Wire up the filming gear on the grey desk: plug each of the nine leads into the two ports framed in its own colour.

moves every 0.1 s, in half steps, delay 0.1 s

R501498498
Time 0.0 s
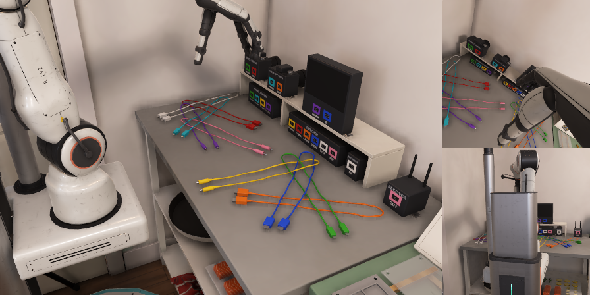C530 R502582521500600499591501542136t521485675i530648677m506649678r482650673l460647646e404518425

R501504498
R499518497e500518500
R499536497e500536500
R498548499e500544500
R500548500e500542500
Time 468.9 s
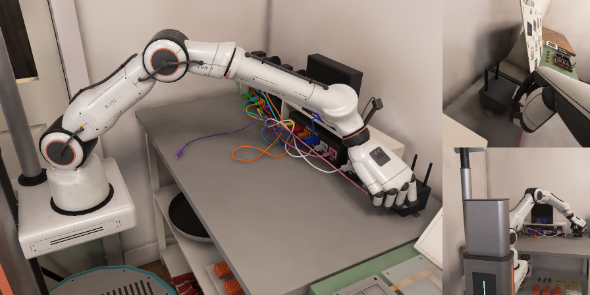C530 R605655442526595516549501413000t523553655i526577657m509564589r486561580l469559572e469564463

R507496503500500500500
R510496502498492505500
R508496501500498500500
R507498503502506495500
R510496502501500498500
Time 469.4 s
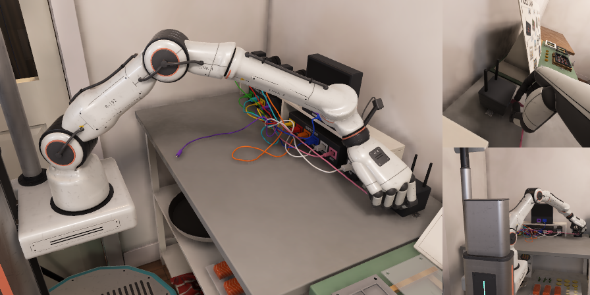C530 R605655442527595515547501412000t523553655i526577657m509564589r486561580l469559572e469564463

R512496503498490505500
R512496503498494504500
R511496505501502498500
R511496505502502496500
hold
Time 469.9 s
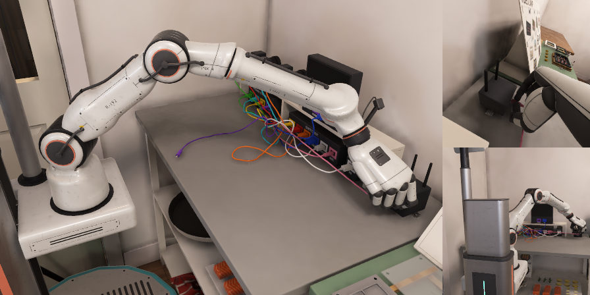C530 R605655442526595515547501412000t523553654i526577657m509564589r486561580l469559572e469564463

hold
R512496503497494501500
R512496503497492501500
R511498505502502496500
R510498507504510491500
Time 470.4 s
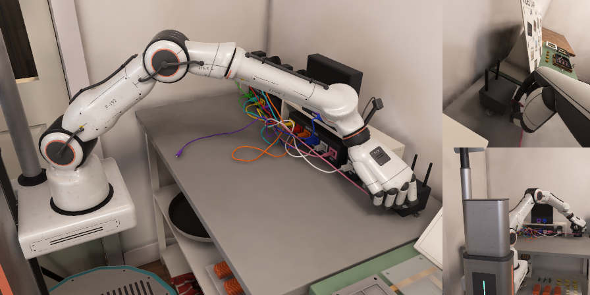C530 R605655442526595515549500413000t523553654i526577657m509564589r486561580l469559572e469564463

R513496506501500498500
R515496505497488507500
R514496504499496502500
R511498505503508493500
R513498506502500496500
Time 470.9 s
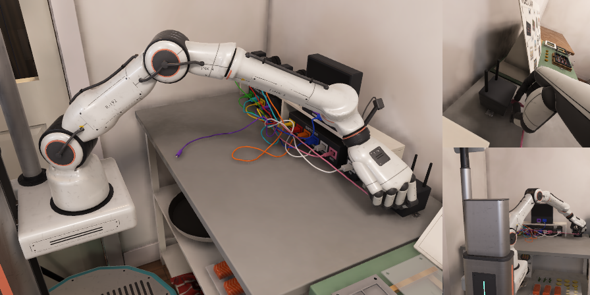C530 R606655442527595515547501411000t522553654i526577657m509564589r486561580l469559572e469564463

R515496505498488505500
R514496504498492504500
R513496506501500498500
hold
hold
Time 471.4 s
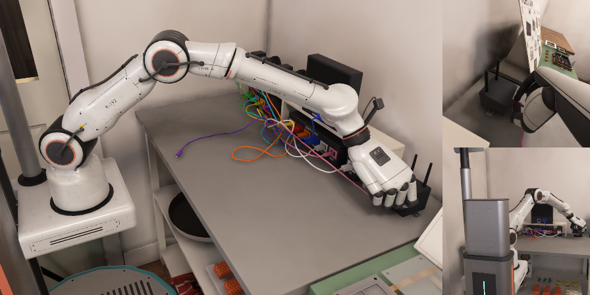C530 R606655442527595515547501412000t522553654i526577657m509564589r486561580l469559572e469564463

R514498504502492495500
R514498504505488489500
R513500506503504493500
R512498508501520498500
R514496508496514509500
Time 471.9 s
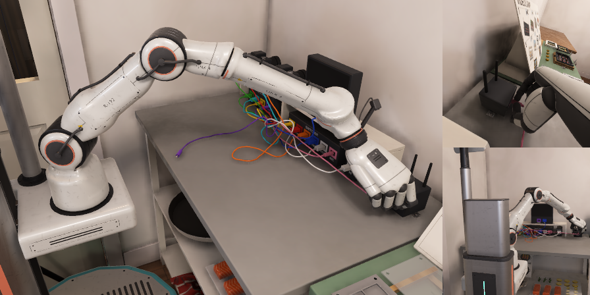C530 R606655442531594517546501411000t521553654i526577657m509564589r486561580l469559572e468563463

R516494507492498518500
R515494505494484513500
R514496502499474502500
R513498501505484489500
R512500503508500482500
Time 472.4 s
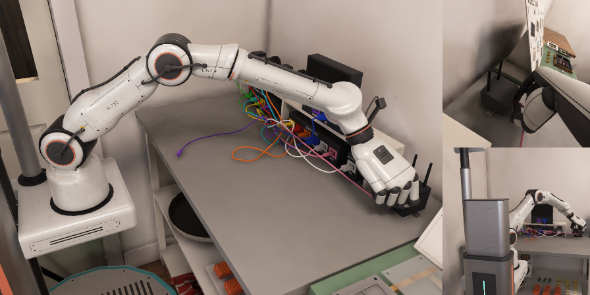C530 R606655442523596515551501414000t521553654i526577656m509564589r486561580l469559572e471566463

R510498507506510487500
R512498508501514498500
R512496508499504502500
R513496506497492503500
hold
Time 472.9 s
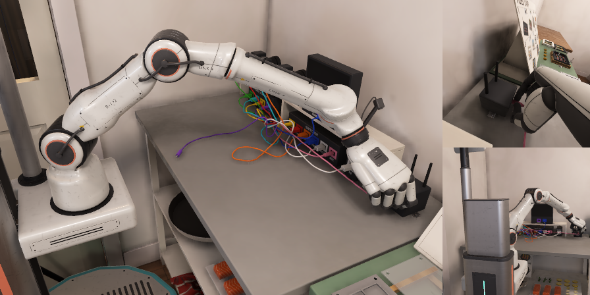C530 R606655443530594515545500411000t521553654i526577657m509564589r486561580l469559572e469564464

R514496504500496500500
hold
hold
R507496503
R502496501
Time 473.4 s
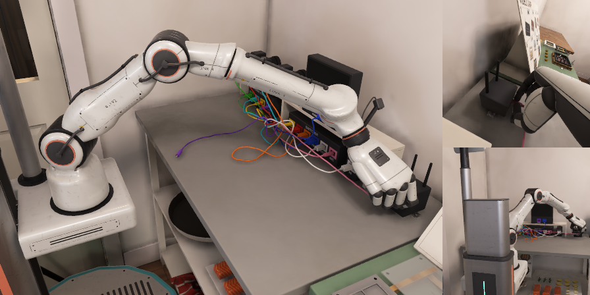C530 R606655443529595515546500411000t521553654i526577657m509564589r486561580l469559572e469564464

R500496500
R498496499
R498496499
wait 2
Rt504516492i503485491
Rt499500500i500499500
Rt500499500i500501500
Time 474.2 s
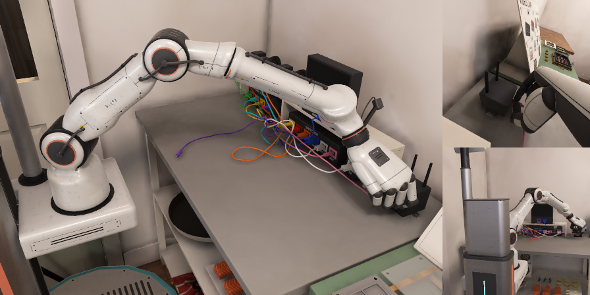C530 R606654443529595515547500412000t522553654i526577657m509564589r486561580l469559572e469564464

R498498499t500498500i500502500
Ri500503500
Rt500499499i499503500
Rt501495500i499508500m500498506r500497504l501497503
Rt502494500m500499508r500496505l501496505
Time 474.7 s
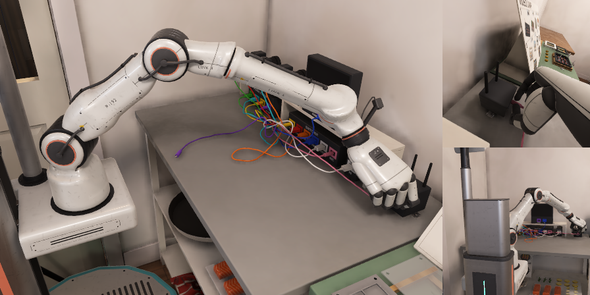C530 R606654442529595516547500412002t521549654i526581657m509564589r486561580l469559572e469563463

Rt503494500m500499508r500498509l501497508
Rt502499500m499500509r500499506l500499504
R494490499500498500500t501502500m499500508l501500503
R488474497501496503500m500500503r500500503l501500502
R476460494500488504500t500502500m500500503r500500503
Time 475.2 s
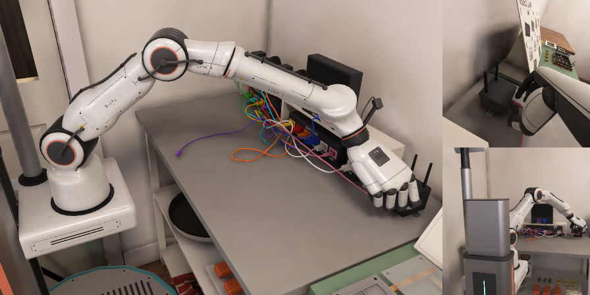C530 R605654442528595516548501412008t524545654i525587657m509562603r486557589l469555580e468563463

R463456494498480510500m500500503r500500503l500500503
R456462495495470515500m500500503r500500503
R457470503494458517500l500500503
R459480508495452520500l501500502
R461482513494450519500
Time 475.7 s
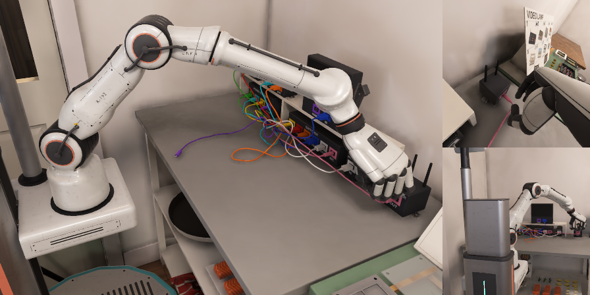C530 R595645442512598518570505429007t524546654i525587657m509562605r486557593l469555584e461555461

R463484518494450517500
R460488521494450517500
R459490523496450518500
R458490525497450516500
R456490529498448514500
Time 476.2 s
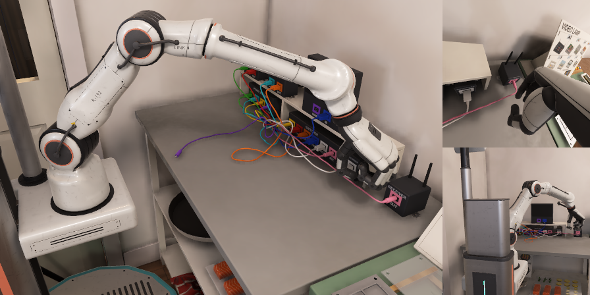C530 R583641447488599512593516468007t524546654i525587657m509562605r486557594l470555585e457553459

R454492530500448515500
R450494532500448515500
R449496534502448516500
R449496536502448514500
R446496537502448514500
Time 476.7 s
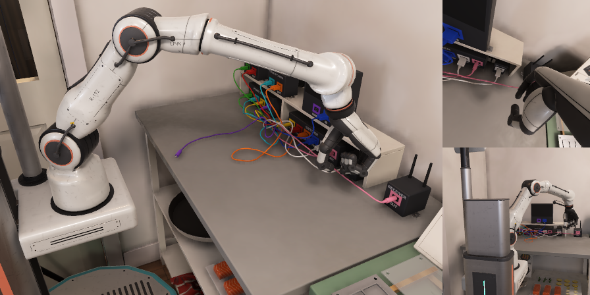C530 R570640455472596500595528515007t524546654i525587657m509562605r486557594l470555585e456551458

R443496538502448514500
R443496538502448514500
R442498540504448515500
R440498541504450515500
R439500543504450515500
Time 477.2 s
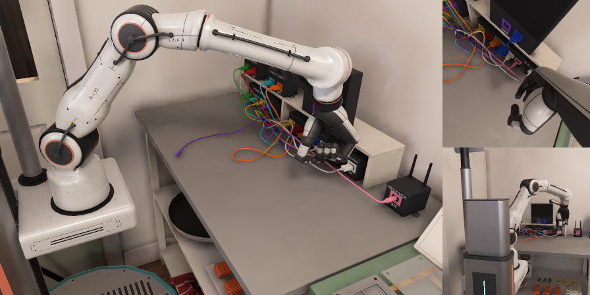C530 R555639464465593485572537559007t524546654i525587657m509562605r486557594l470555585e454550460

R437500546504448515500
R433500546506448516500
R433500546506448516500
R433500546506450516500
R429502549506450516500
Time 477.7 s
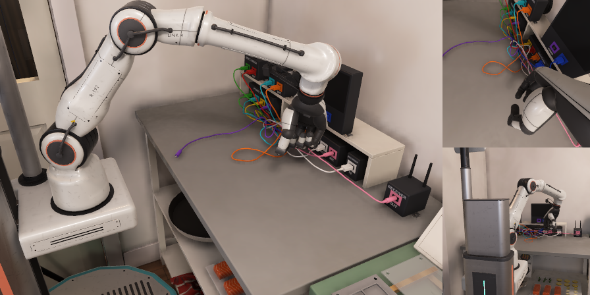C530 R538639476465589472531539587007t524546654i525587657m509562605r486557594l470555585e453549464

R427502550506450516500
R424502551505450518500
R423504553505450518500
R422504555505450518500
R420504556507450519500
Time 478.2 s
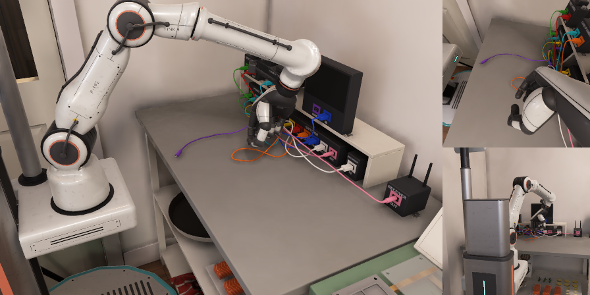C530 R518640489471587461482535592007t524546654i525587657m509562605r486557594l470555585e449546471

R417506557507450519500
R415508556506450520500
R414508555506450520500
R413510557507450519500
R413512557507452519500
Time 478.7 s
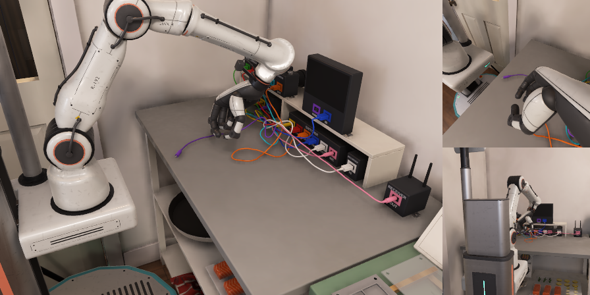C530 R497641504478586455436523573007t524546654i525587657m509562605r486557594l470555585e444544480

R411516556507452519500
R414518553507452519500
R414524549507454519500
R416534545505460518500
R430540534504470515500
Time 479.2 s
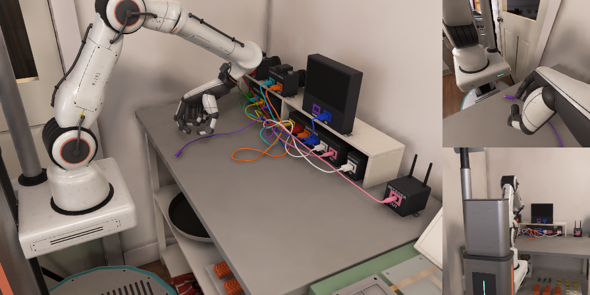C530 R474647519486587453408506538007t524546654i525587657m509562605r486557594l470555585e438544489

R451544517502484510500
R472536503500494504500
R490516498
hold
R501498498502502501500
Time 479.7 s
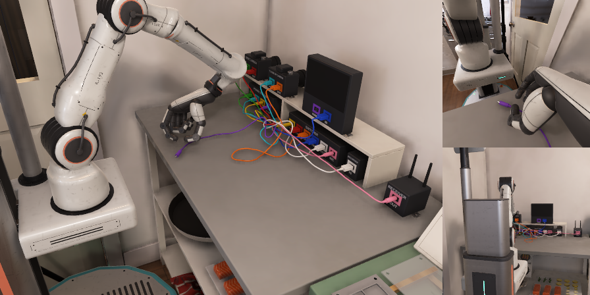C530 R465655523487586451404501527007t524546654i525587657m509562605r486557594l470555585e438545495

hold
R497504488
R495514472
R494520464500502500500
R494522469
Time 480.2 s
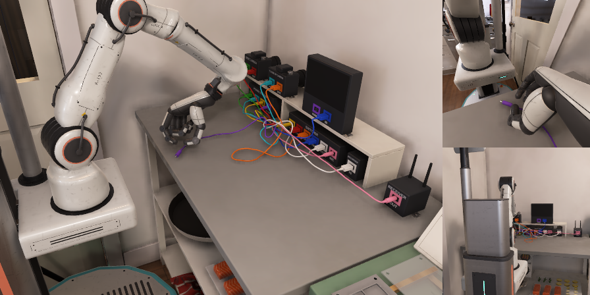C530 R465657519486587452404500528007t524546654i525587657m509562605r486557594l470555585e438545494

R495520478
R497516488
R499514493
R500512496
R499508497
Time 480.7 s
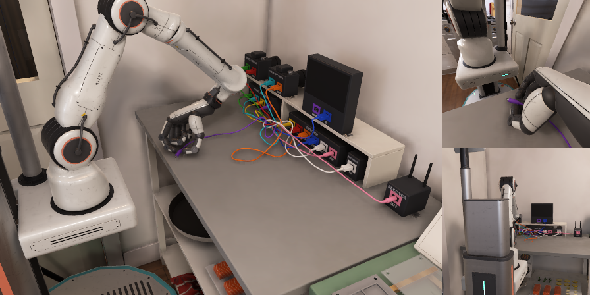C530 R464662515486587452404500528007t525546654i525587656m509562605r486557594l470555585e439545493

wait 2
Rt500502501i500498501
Rt499504501i500496501
R499506497
R499506497t499504500i500495500
Ri500495500
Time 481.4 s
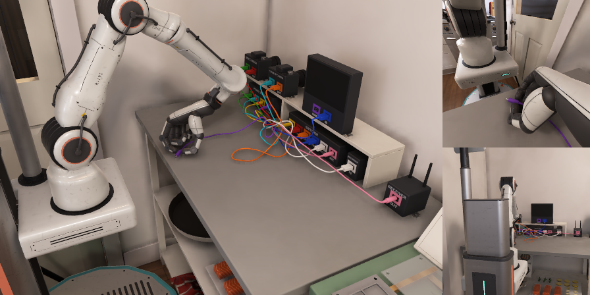C530 R464662515486587452404500528002t526549654i526583656m509562605r486557594l470555585e439545493

Rt499503500
Ri500496501
Rt499499500i500501500
Rt499503498i501497498m500500499r500500499l500500499
Rt499507496i501493496m500500495r500500496l501500496
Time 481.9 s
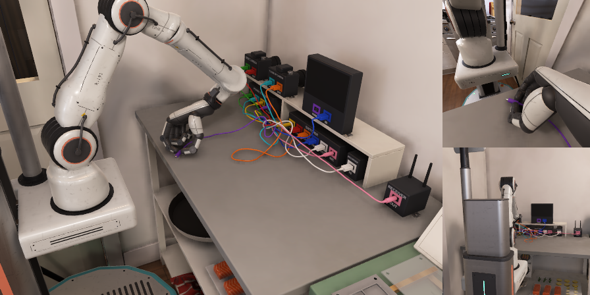C530 R464662515486587452404500528000t526551654i526580656m509562605r486557594l470555585e439545494

R499502497t500510496i502490496
R499496497m500500495r500500496l501501496
R499488497t500510496i501491496m500500496r500500496l501501496
R499478497t500509497i501492497m500500496r500500496
R498470499t500505498i500495498m500500496r500501496l501501497
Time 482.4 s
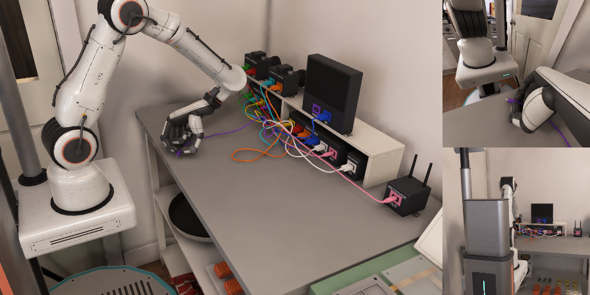C530 R464661515486587452404500528000t525552654i526578656m509562598r486557588l470556579e439545493

R498466499t501504499i501497499m500500496r500501496l500501497
R499464497m500500496r500501496l500501497
R499476497t501505498i501496498m500500496r499501496l500501497
Rm500501496r499501497l500501497
Rr499501498
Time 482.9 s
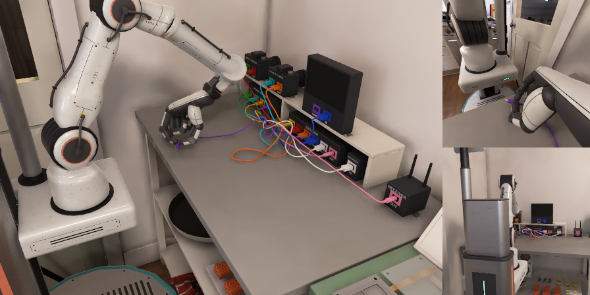C530 R464654515486587452404500528000t525552654i527578656m509562592r486558582l470558574e435543491

Rm500502498r500502498l500501499
R499494497t501507497i501494497
R503470497t501511495i501490495m500500501r500501500l500500501
R508446497501506498500t502514493i502487493m500500501r499501500
R513438495502524496500t502516493i503486492l501500500
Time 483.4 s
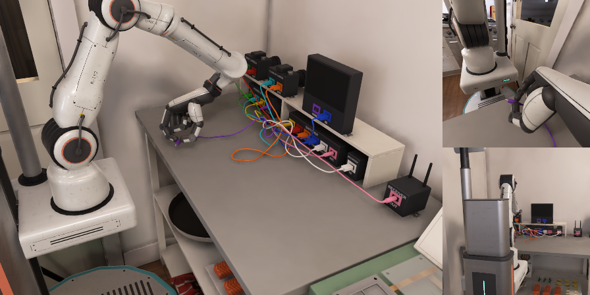C530 R464650515486587452404500529000t525552654i526578656m509564590r486560580l469559573e435542490

R521442492499544493500t503519491i504483490m500500499
R526454492498554490500t503522489i504480488r500501499
R524464491499554488500t503524486i505477485l500500499
R524468491497554488500t504526484i506475483
R526470490495554487500t504529482i506472480
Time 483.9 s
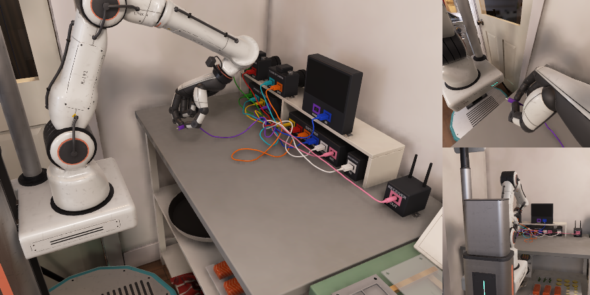C530 R470637514475588460425508566000t525554654i526578657m509564589r486561580l469559572e430538481

R526476490495554487500
R526478490492554488500
R526480490492554490500
R526482492493552490500
R525484489493554490500
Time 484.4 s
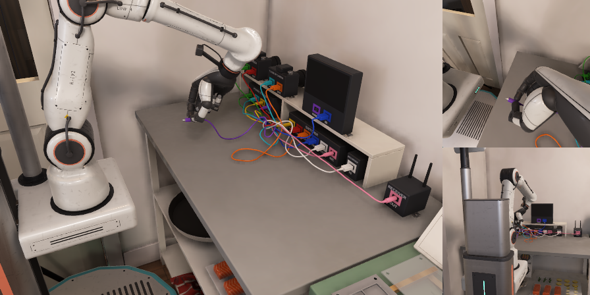C530 R477631512464588469469520593000t525554654i526578657m509564589r486561580l468559572e423535473

R525484489493554492500
R526486490493554492500
R526486490492554494500
R525488489495554496500
R525488487495556496500
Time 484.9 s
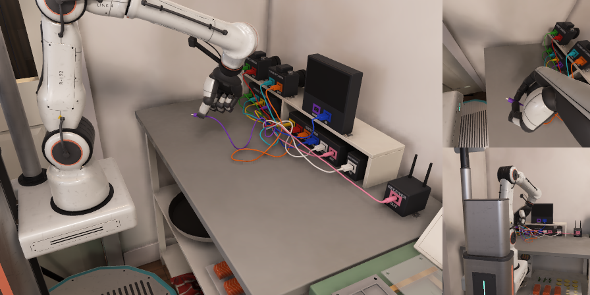C530 R484627511456588483519528594000t525554654i526578657m509564589r486561580l468559572e414533469

R525490487497556497500
R526490490498556495500
R526492490499556493500
R525490489501554494500
R525492489502554495500
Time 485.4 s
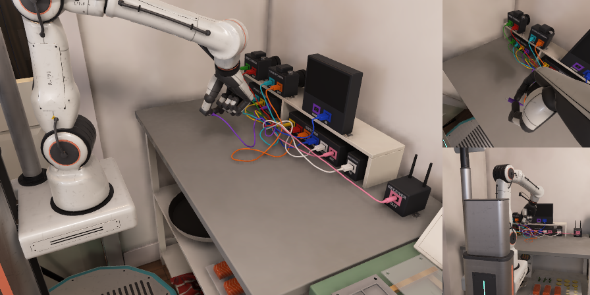C530 R491624509455589505565529570000t525554654i526578657m509564589r486561580l468559572e404532466

R526494490501554492500
R526494492502554490500
R527494493503556488500
R527496493501556487500
R529496494500554485500
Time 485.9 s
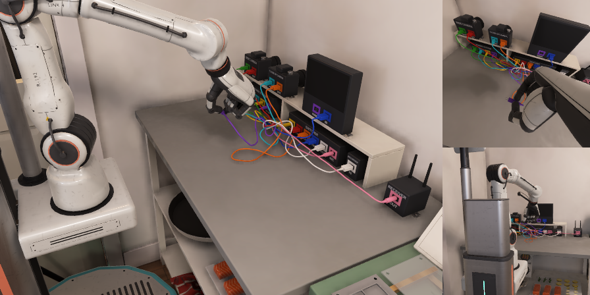C530 R500623508470591528593522529000t525554654i526578657m509564589r486561580l468559572e391532465

R528496495500548485500
R525498498499544487500
R522498499497542488500
R522498499497538488500
R522498499497532488500
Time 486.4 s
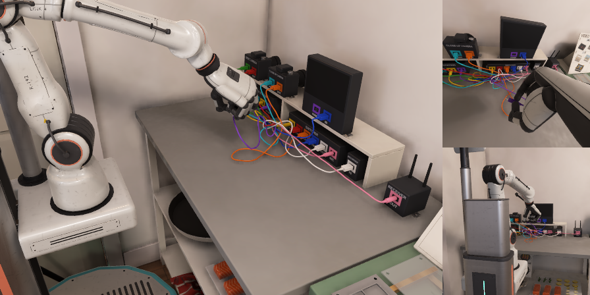C530 R508622508495593536598511485000t525554654i526578657m509564589r486561580l468559572e381534461

R522500501496532489500
R522500501494532489500
R523502502494532489500
R525502503494532489500
R531500505492536488500
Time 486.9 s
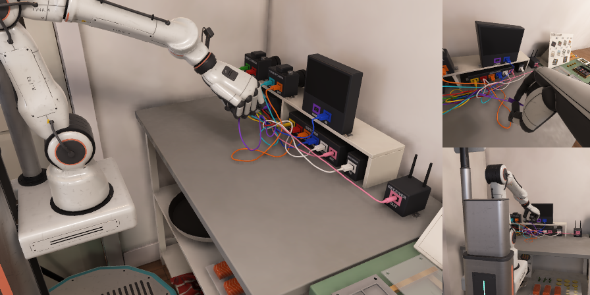C530 R516622507515594532590501456000t525554654i526578657m509564589r486561580l468559572e382534458

R537502506491542487500
R545504507489546486500
R552504511486550487500
R558504513486552487500
R562506517485550489500
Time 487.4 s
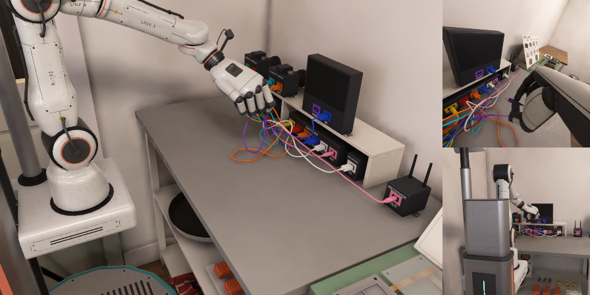C530 R529623508536593512563486423000t525554654i526578657m509564589r486561580l468559572e399532465

R566508519485546493500
R580512523489534495500
R590516525495520498500
R585516525496510498500
R571512523498502499500
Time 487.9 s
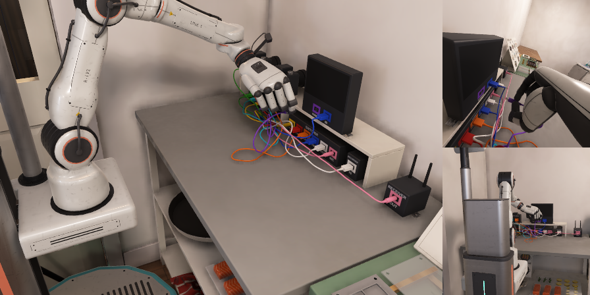C530 R550625513541591491534476409000t525554654i526578657m509564589r486561580l468559572e428539487

R551508519
R535504514
R518502508
Rt505528483i506473481
Rt504525485i505475483m500501499r500500499l501501500
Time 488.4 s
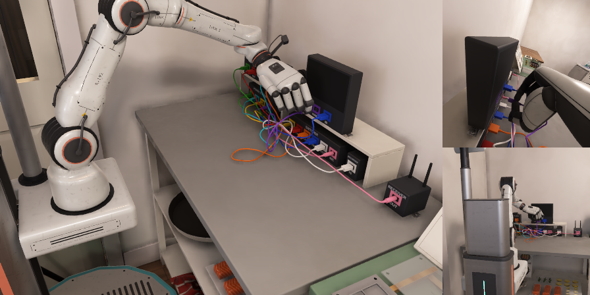C530 R561628517540591490534475409000t525554654i526578657m509564589r486561580l468559572e439545494

R498498499t504521488i505479486m500501498r500501498l500501499
Rt503517491i503483489m500501497r500501497l500501498
Rt503513493i503486492r500501498l500501499
Rm500500501r499500500l501500500
hold
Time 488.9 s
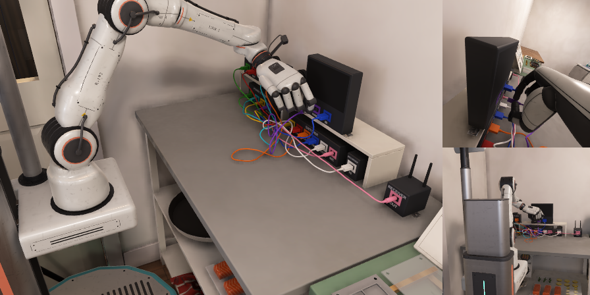C530 R561627517541591491535475409000t526553655i529578657m509565586r486562577l468560570e439545494

hold
hold
hold
Rr500500501l501499501
hold
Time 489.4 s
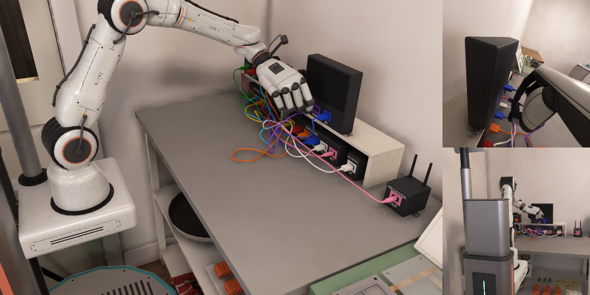C530 R561628517541591491535475410000t526553654i527578657m509565588r485562578l468560571e439545493

hold
R504498502498502505500
R506498505497504512500
R508498506495504515500
R508496506495502515500
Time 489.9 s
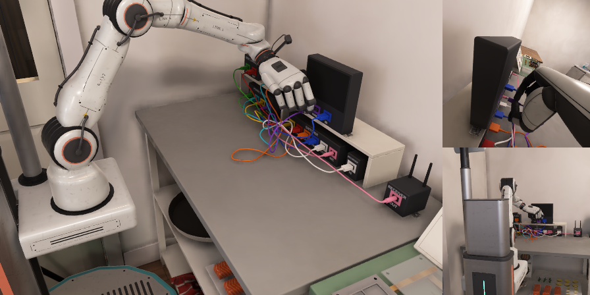C530 R562628518535593488534476409000t526553654i527578657m509565588r485562579l468559572e441547495

R511498505
R511498505499500502500
R510498502
R506498501
R506498501
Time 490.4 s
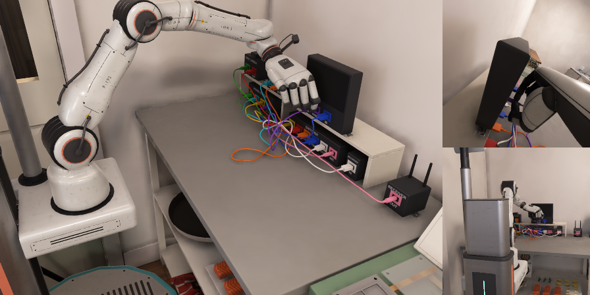C530 R564628519530594486535476410000t526553654i527578657m509565588r485562579l468559572e446551498

R506498501t503515493i502485491m500499501
Rt503513494i502486492
Rt503516492i502483490
Rt504519489i503481487
Rt503522488i502478485
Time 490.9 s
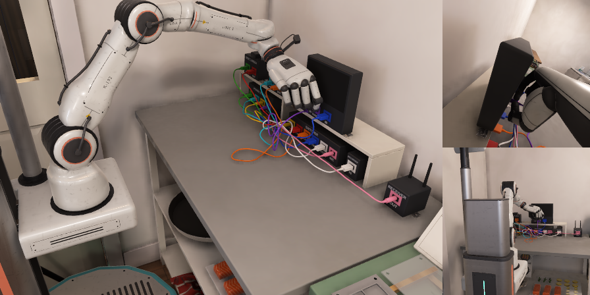C530 R565628519530594486535476409000t527553655i529578657m509564589r485562579l468559572e447552498

Rt504525485i503475482
Rt504522487i504479486
Rt504524486i505478485
Rt504526484i505475482
Rt505529482i506473480
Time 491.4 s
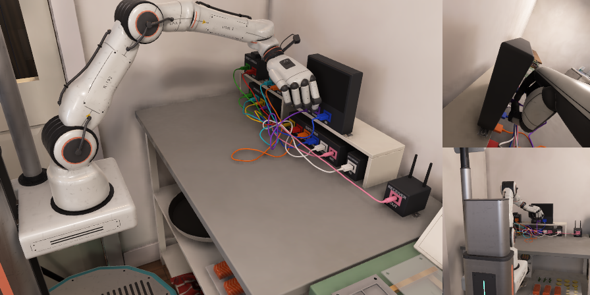C530 R565628520530594486535476410000t526553655i526578657m509564589r485562579l468559572e447552498

hold
R495498496
R488498492
R481498489
R479496488
R484498491t504526484i506476483m500501499r500500499l500501500
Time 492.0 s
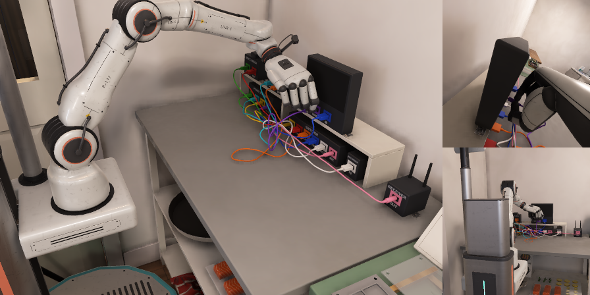C530 R563628518530594486535475410000t527554655i526578656m509564589r485562579l468559572e445550497

R491500496t503522487i505479486m500501497r500501497l500501498
Rt502518490i503483489
Rt502514493i503487492
R499498497t502513493m500500501r500500501l501500501
Ri500486491
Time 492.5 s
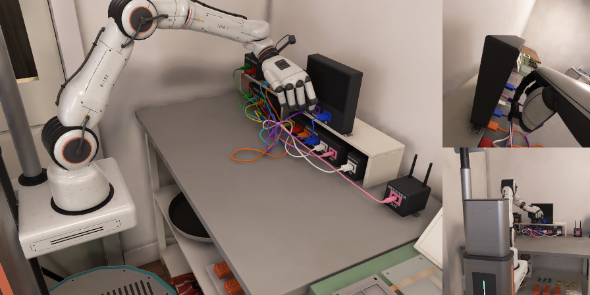C530 R562628518530594486535476410000t527553655i530578657m509565586r485562577l468560570e444549497

hold
R497496497
hold
Rm500499501r500500501l501499501
hold
